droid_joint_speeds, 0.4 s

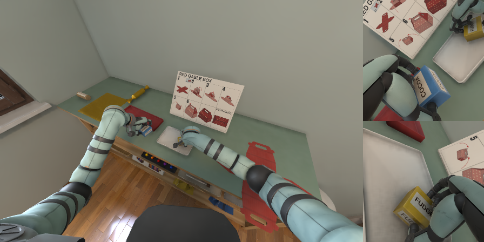R joints 45 11 -52 77 35 -76 67, 512 31 17, 1 0 -100, 95 31 1, 32, tips 13 9 92, 13 69 92, 5 37 63. L joints 23 27 -4 107 70 -102 22, 492 233 122, 1 1 -100, -86 51 0, 33, tips 12 -10 91, 13 -72 97, 5 -38 53. Torso joints 317. Base. Head 4 44. Camera 104 8 626, 68 6 -73, 8 -100 0

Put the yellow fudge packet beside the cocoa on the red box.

[0.00, -0.01, -0.01, -0.05, -0.02, 0.05, -0.02, 0.67, -0.002, -0.005, 0.001, 0.000, -0.013, 0.001, 0.000, 0.000, 0.000, 0.00, 0.00, 0.00, -0.01, 0.00, 0.00, 0.00, 0.78, 0.000, 0.000, 0.000, 0.000, 0.000, 0.000, 0.000, 0.000, 0.000, 0.000, 0.000, 0.000, 0.000, 0.00, 0.00]
